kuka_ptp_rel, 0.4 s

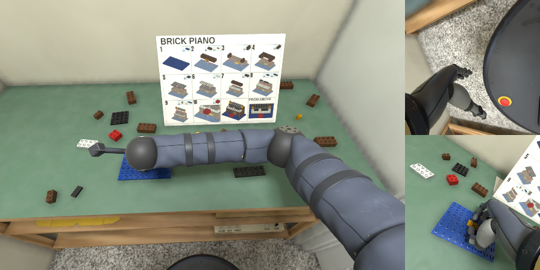R joints 65 -1 -88 96 29 -88 98, 451 165 809, -4 20 -98, 100 2 -3, 9, tips 18 29 106, 18 63 108, 6 44 67, -10 42 59, -22 41 54. L joints -25 6 1 59 0 -50 29, 33 270 345, -72 -21 -66, -53 -44 72, 96, tips 15 12 123, 21 -106 124, 4 -106 125, -13 -107 122, -28 -104 102. Torso joints 624. Base. Head -2 51. Camera 126 -3 1330, 64 -3 -77, -4 -100 0

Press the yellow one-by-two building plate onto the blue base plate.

R: PTP_REL {A1 1.21, A2 -1.40, A3 0.49, A4 -0.24, A5 1.00, A6 -3.19, A7 -0.52}
R: GRIP(2.4)
R: SET_thumb({thumb_x 0.0, thumb_y 4.9, thumb_z 0.0})
R: SET_index({index_x 1.3, index_y -4.1, index_z 0.1})
R: SET_middle({middle_x 0.0, middle_y -0.3, middle_z 4.7})
R: SET_ring({ring_x 0.0, ring_y -2.0, ring_z 5.6})
R: SET_little({little_x 0.8, little_y -2.1, little_z 4.6})
L: PTP_REL {A1 0.02, A2 0.02, A3 0.00, A4 -0.05, A5 0.05, A6 0.04, A7 -0.04}
